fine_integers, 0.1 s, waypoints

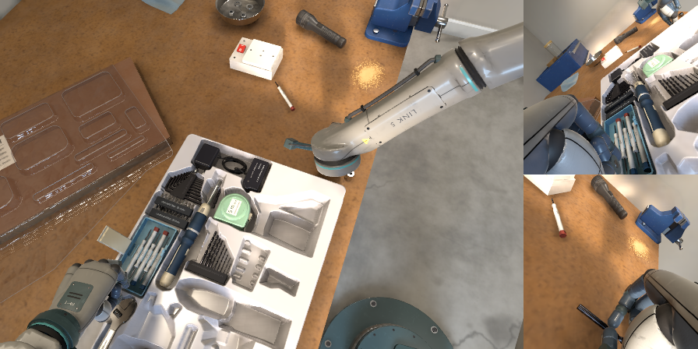R 532 -259 26, 0 0 -100, 16 -99 0, 0, tips 18 38 104, 20 52 102, 7 32 75, -8 28 68, -16 30 59. L 702 222 121, 7 -16 -99, -35 92 -17, 0, tips 22 -45 80, 18 -50 119, 6 -36 86, -9 -32 78, -20 -32 71. Camera 440 162 738, 25 -36 -90, -84 -54 -2
53175,-25878,2588,31298,2530,-59,0,1783,3819,10442,1993,5216,10171,690,3203,7513,-803,2837,6800,-1635,3004,5893,70173,22210,12112,-5607,30413,-2616,0,2162,-4514,7980,1772,-4973,11913,616,-3644,8635,-906,-3164,7808,-1967,-3179,7121

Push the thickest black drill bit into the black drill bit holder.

53162,-25880,2832,31298,2521,-81,37,1825,4274,10108,2054,4936,9989,684,3167,7355,-816,2798,6604,-1561,3007,5850,70112,22210,12082,-5668,30407,-2679,0,2109,-4520,7954,1768,-5000,11957,612,-3638,8725,-911,-3160,7789,-1957,-3182,7146
